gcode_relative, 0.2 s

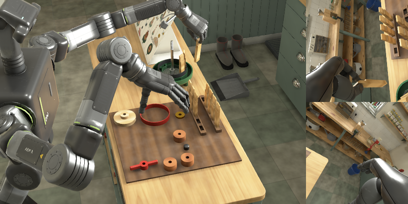R 457 -204 514, 7 -5 -100, 99 9 7, 96, tips 15 -12 123, 21 106 124, 4 106 125, -13 107 122, -28 104 102. L 586 578 252, 16 41 -90, -82 56 12, 0, tips 15 -36 124, 16 -54 125, 7 -45 63, -10 -42 56, -22 -42 51. Base. Camera 502 -1255 1357, -5 79 -62, 100 4 -4

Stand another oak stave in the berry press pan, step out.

T2 G91 G1 X-13.8 Y46.5 Z-15.5 A-1.5 B-1.1 C13.9 S0.4
